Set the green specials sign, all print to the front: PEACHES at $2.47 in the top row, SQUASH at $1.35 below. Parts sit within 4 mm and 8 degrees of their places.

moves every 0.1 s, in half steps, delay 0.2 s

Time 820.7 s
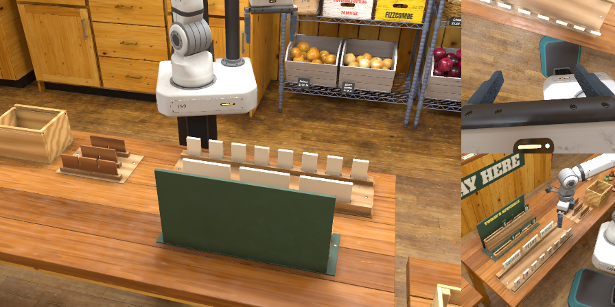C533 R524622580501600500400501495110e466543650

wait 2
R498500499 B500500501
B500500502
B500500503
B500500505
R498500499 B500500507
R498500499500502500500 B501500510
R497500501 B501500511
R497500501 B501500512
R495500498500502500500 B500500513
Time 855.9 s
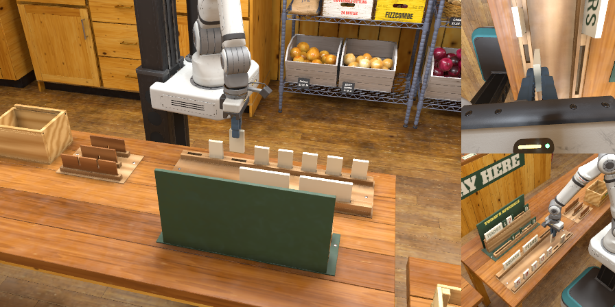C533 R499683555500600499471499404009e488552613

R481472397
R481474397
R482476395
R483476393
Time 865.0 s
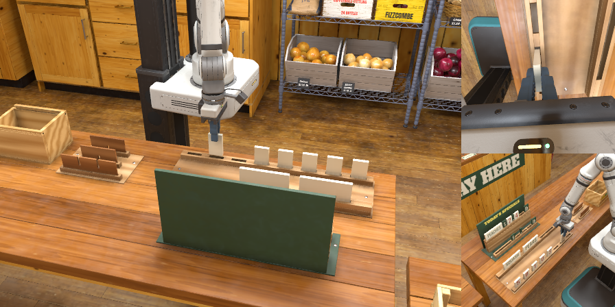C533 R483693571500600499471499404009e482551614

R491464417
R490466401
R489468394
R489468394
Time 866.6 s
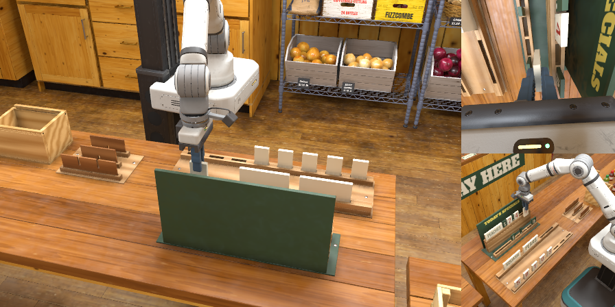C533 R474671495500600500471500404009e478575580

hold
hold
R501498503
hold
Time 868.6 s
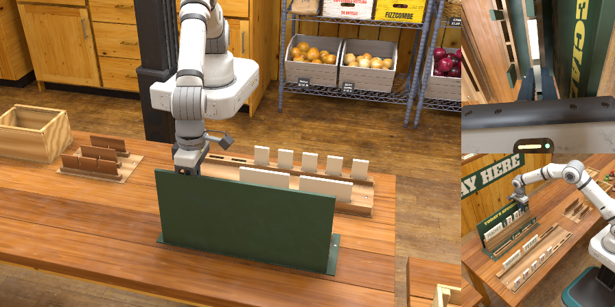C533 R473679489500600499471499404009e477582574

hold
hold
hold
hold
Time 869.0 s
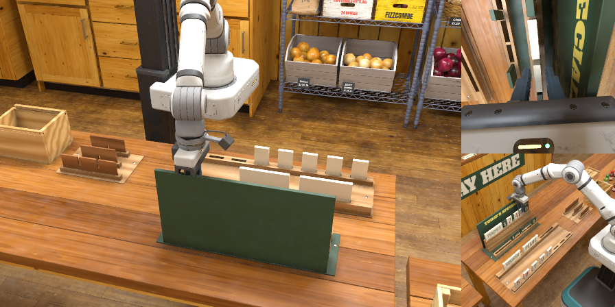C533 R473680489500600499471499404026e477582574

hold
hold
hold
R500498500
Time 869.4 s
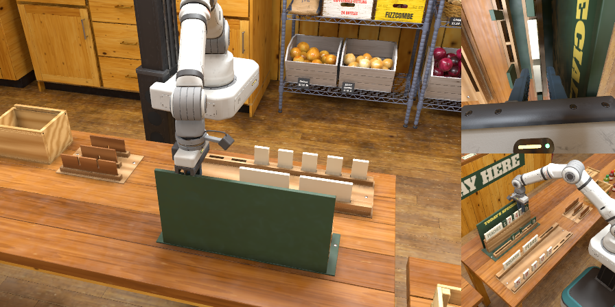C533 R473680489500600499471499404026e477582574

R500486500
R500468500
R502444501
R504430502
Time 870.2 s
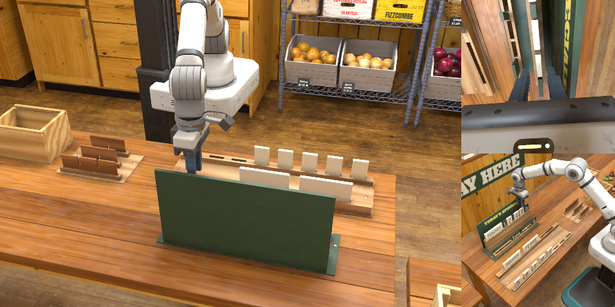C533 R474662490500600499471499404026e478576579

R553472518
R564486523
R574504525
R582518528
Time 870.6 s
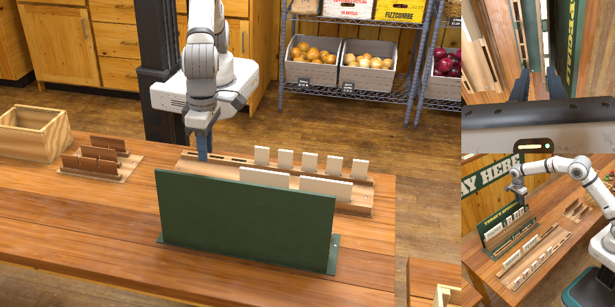C533 R485656493500600499471499404026e483571583

R589532532
R596540535
R598546536
R598546536
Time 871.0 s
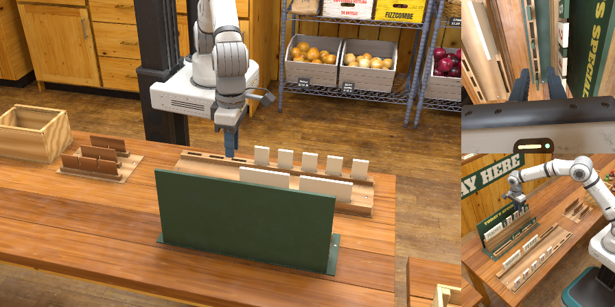C533 R500660499500600499471499404026e490569586

R598546536
R598546536
R599546534
R598548536
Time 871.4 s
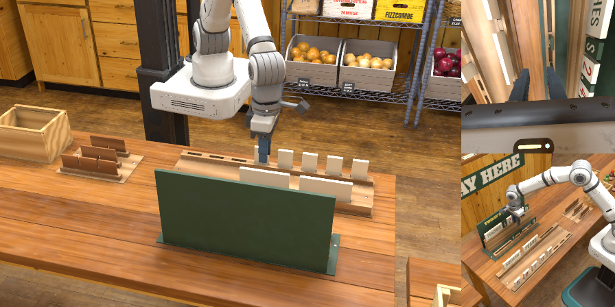C533 R521670506500600499471499404026e500570587

R596548535
R593552533
R582550528
R568548524
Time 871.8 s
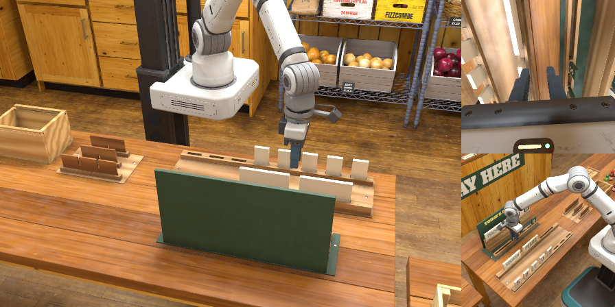C533 R541680513500600499471499404026e510574587

R545538516
R525530509
R507516503
hold
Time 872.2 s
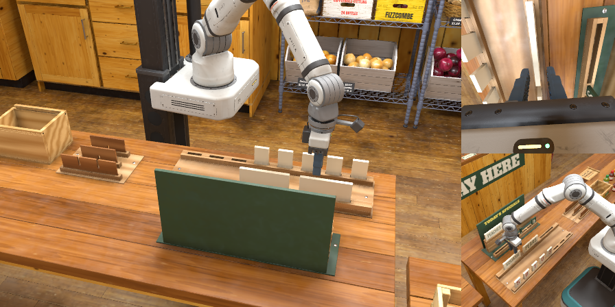C533 R553689517500600499471499404026e517579585

hold
hold
R500510500
R500520500
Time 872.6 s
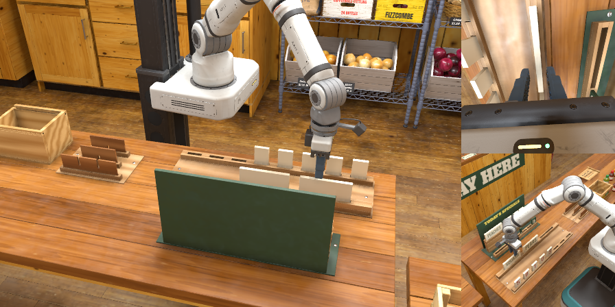C533 R554690518500600499471500404026e517579585

R500532500
R500536500
R500532500
R500522500
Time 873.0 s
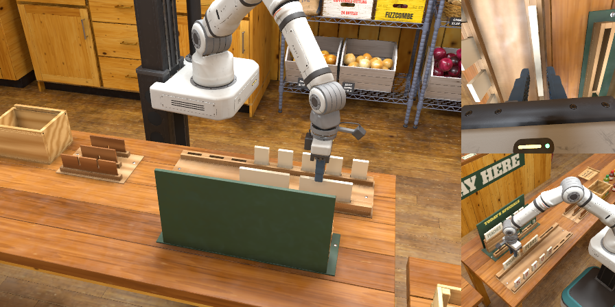C533 R554696517500600499471500404026e518582583

R500510500
hold
hold
R500500500500500500474
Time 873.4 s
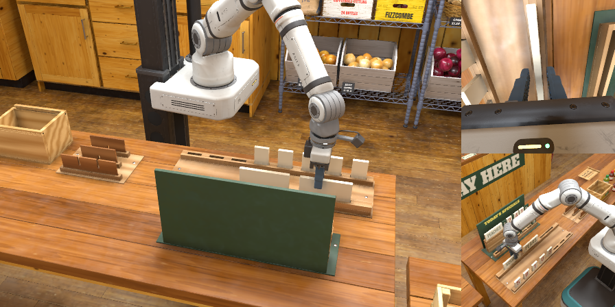C533 R554699517500600499471500404026e519583582

hold
hold
hold
hold
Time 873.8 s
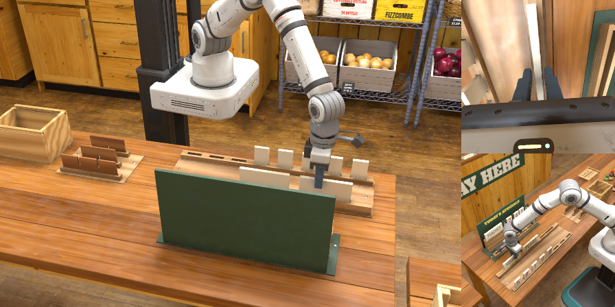C533 R554699517500600499471500404010e519583582

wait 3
R500488500
R500474500
R500458500
R498450499
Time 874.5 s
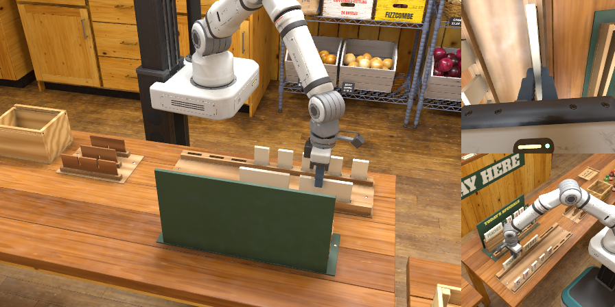C533 R554698517500600499471500404009e518582583

R491456491
R480468480
R465484460
R451494443
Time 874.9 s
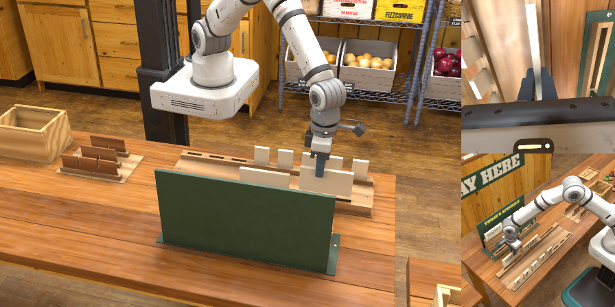C533 R552688516500600499471499404009e516579585

R441504432
R441510427
R450516431
R463518441
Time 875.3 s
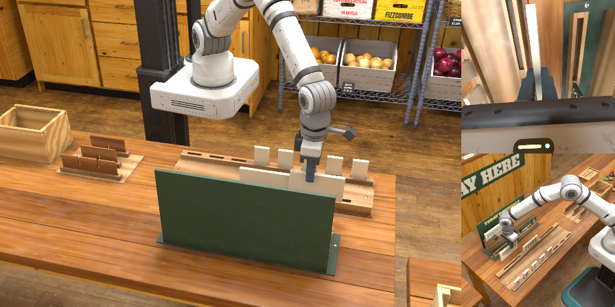C533 R542688505501600500471500404009e511584578

R475518458
R486514472
R494506484
hold
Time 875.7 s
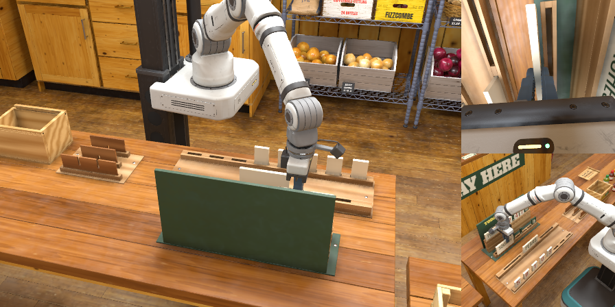C533 R535692494500600500471500404009e508591572

hold
hold
hold
R497502488
R495504478
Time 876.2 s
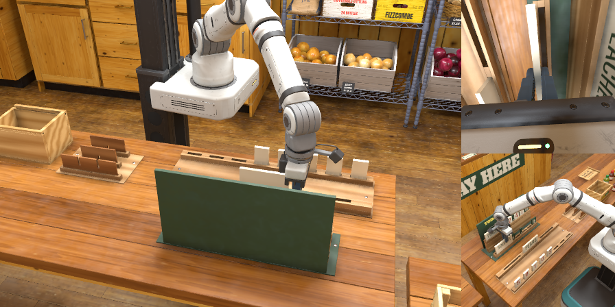C533 R535692492500600499471499404009e508592571

R494508480
R497508492
R500508500
R500510500
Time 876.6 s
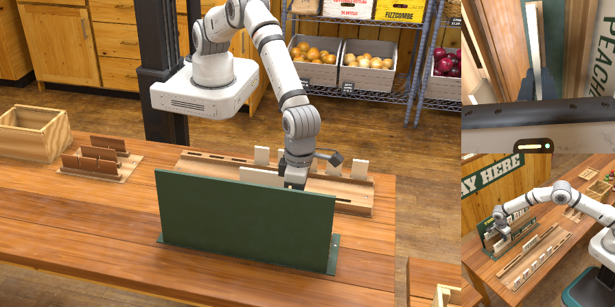C533 R534694489500600500471500404009e508595569

R500518500
R500522500
R499524502
R500522500
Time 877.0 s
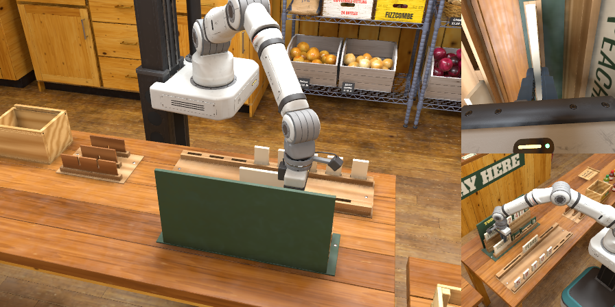C533 R534697489500600499471499404009e508597568

R500514500
hold
hold
R500502500500498500517
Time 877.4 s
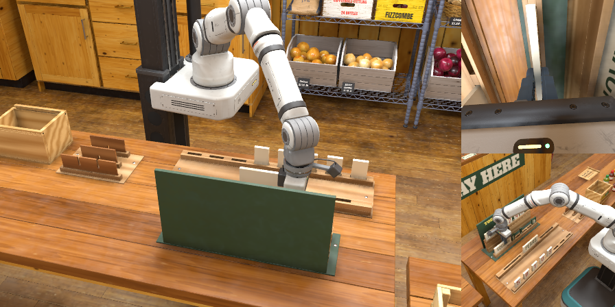C533 R534700489500600499471499404009e508598568

hold
hold
hold
hold
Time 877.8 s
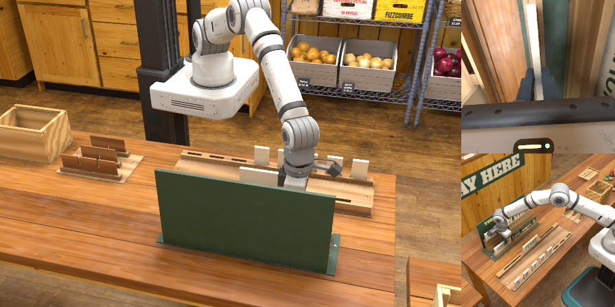C533 R534700489500600499472499404025e509598568

hold
R500498500
hold
hold
hold
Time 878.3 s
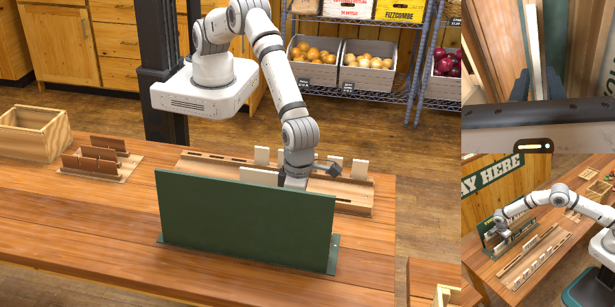C533 R534700489500600499472499404026e509598568

hold
R500484500
R500466500
R501442503
R501430507
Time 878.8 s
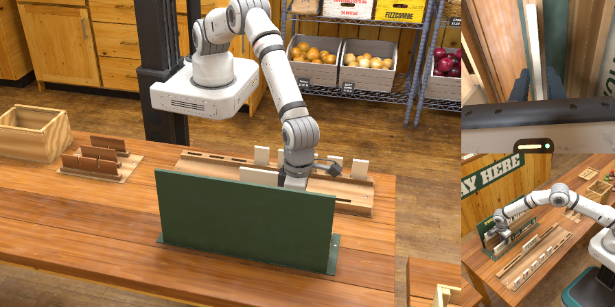C533 R534698489500600499472499404026e508597568

R504428515
R507438527
R513450543
R517462558
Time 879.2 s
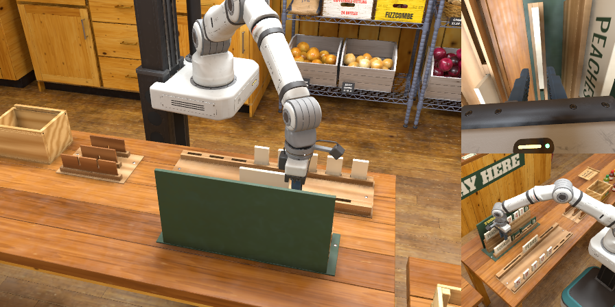C533 R535685491500600499472499404026e508588573

R520476573
R524490583
R528504594
R530514604
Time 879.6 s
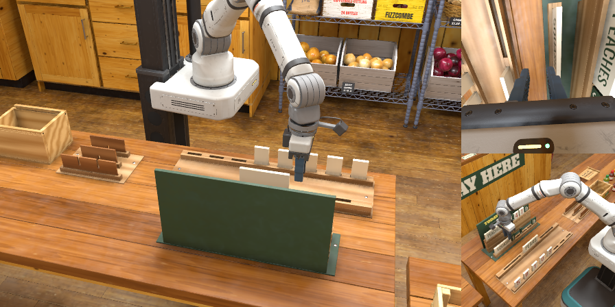C533 R538678504500600499472499404026e508577583

R532520609
R531524611
R532528609
R531532606
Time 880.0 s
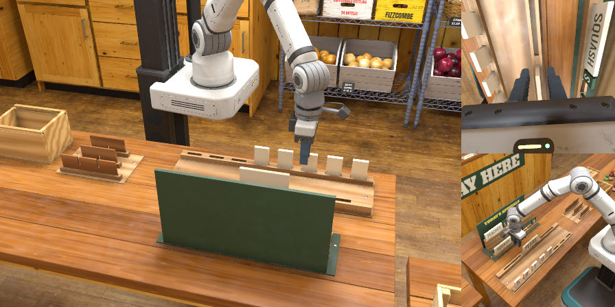C533 R545681525500600499472499404026e511568594

R529534596
R523534581
R515532553
R508526530
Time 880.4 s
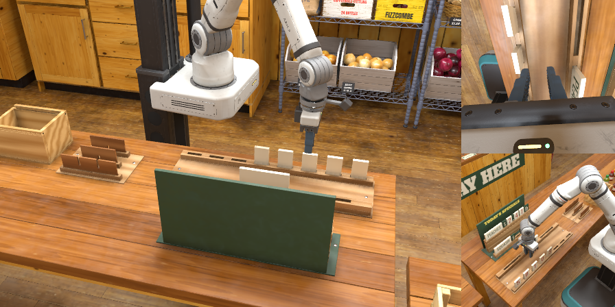C533 R551688546500600499472499404026e515564602

R503516512
hold
hold
hold
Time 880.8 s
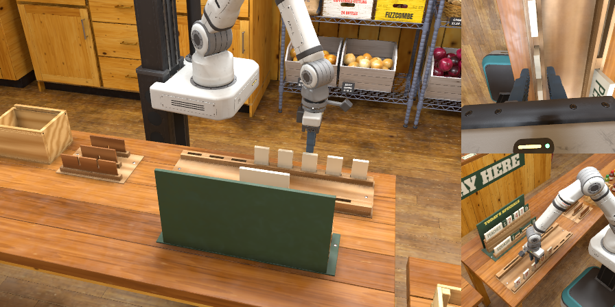C533 R553693551500600499472499404026e517565602

R500510500
R500522500
R499534502
R500538500
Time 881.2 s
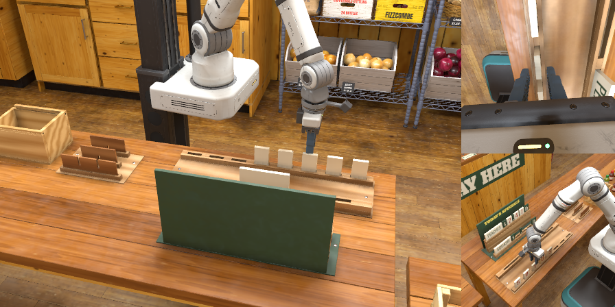C533 R553695551500600499472500404026e517566601

R500532500
R500524500
hold
R499504502
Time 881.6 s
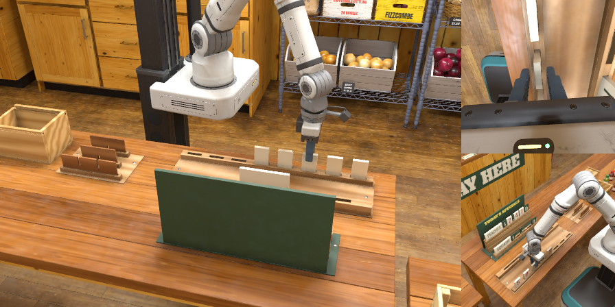C533 R553702552500600500472500404026e520569598

hold
R500500500500502500474
hold
R500500500500500500500
hold
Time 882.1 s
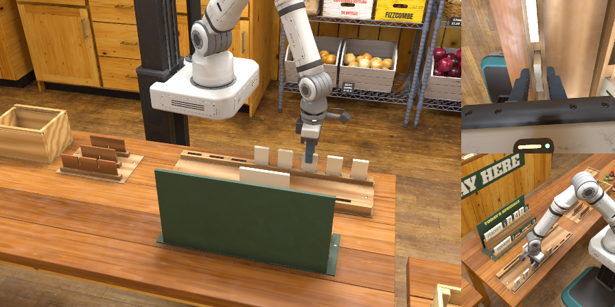C533 R553702552500600499471500404014e520569598

hold
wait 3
R500484500
R500468500
R498452499
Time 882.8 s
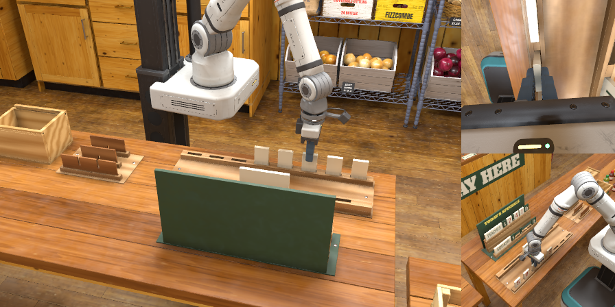C533 R553702552500600499472500404009e520569598

R495448496
R481450483
R466456469
R445456451
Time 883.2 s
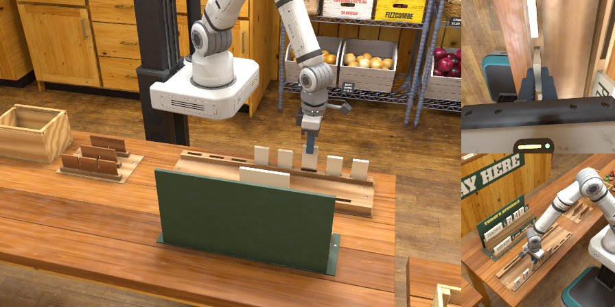C533 R551691550500600499472499404009e515564602

R430454437
R420452429
R419454428
R422462430
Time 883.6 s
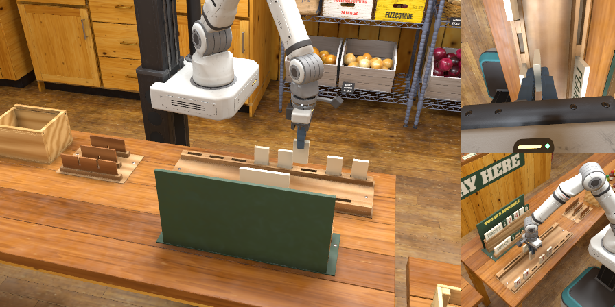C533 R540683540501600500472500404009e507562601

R428472432
R435484435
R440494438
R445508438
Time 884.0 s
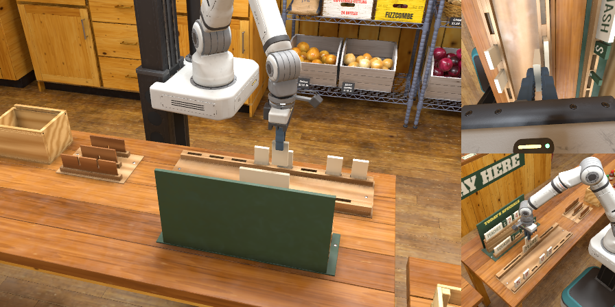C533 R524676526501600500472500404009e499563596

R449520437
R456534438
R463544441
R472556446
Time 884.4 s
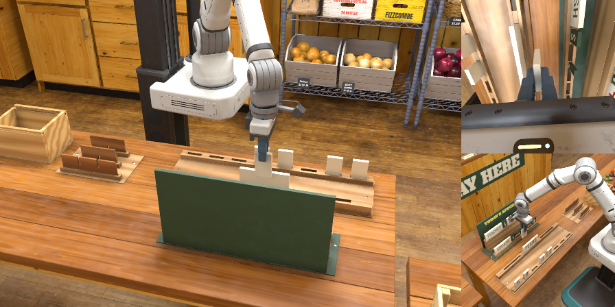C533 R512679512500600500472500404009e495569587

R478558453
R485550465
R491534476
R496518489
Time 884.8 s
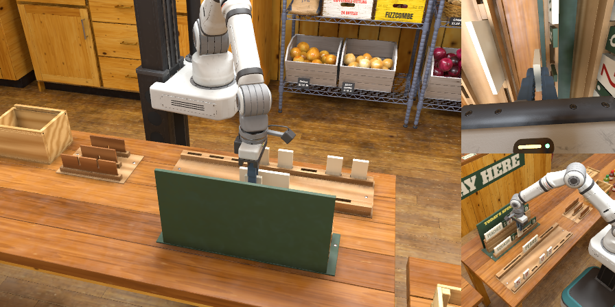C533 R508689503500600500472500404009e494579577

hold
R500500500
R500498500
hold
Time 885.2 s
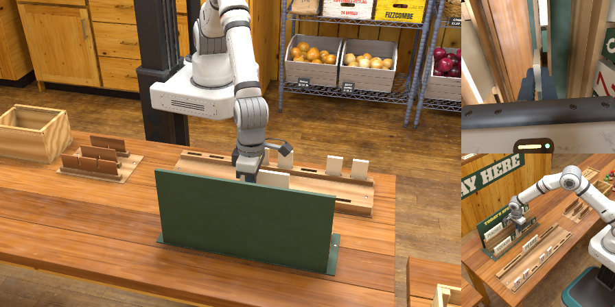C533 R507693501500600499472499404009e494581576

hold
R496502489
R492504479
R494508480
R498508490
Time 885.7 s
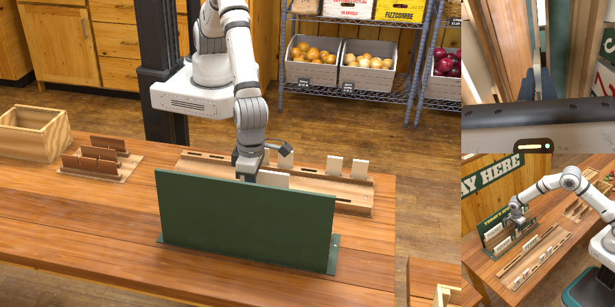C533 R506693499500600499472500404009e494582574

R500508500
R500512500
R500518500
R500522500
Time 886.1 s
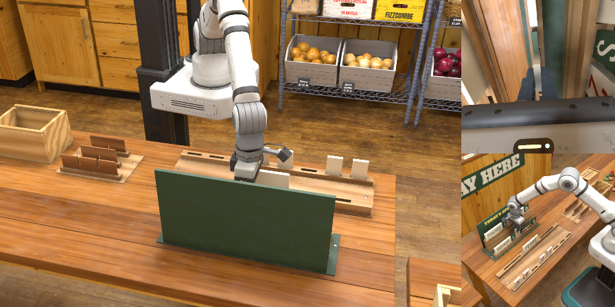C533 R506695497500600499472499404009e494584573

R500524500
R499522502
R500514500
hold
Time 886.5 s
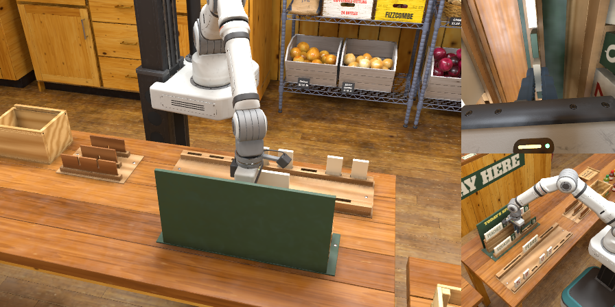C533 R506700497500600499472499404009e494586572

hold
R500502500500500500517
hold
hold
R500500500
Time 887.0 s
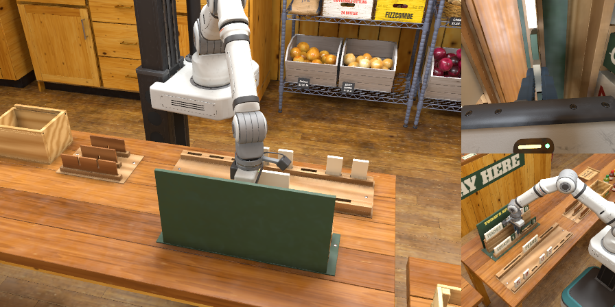C533 R506700497500600499472500404014e494587571

hold
hold
hold
hold
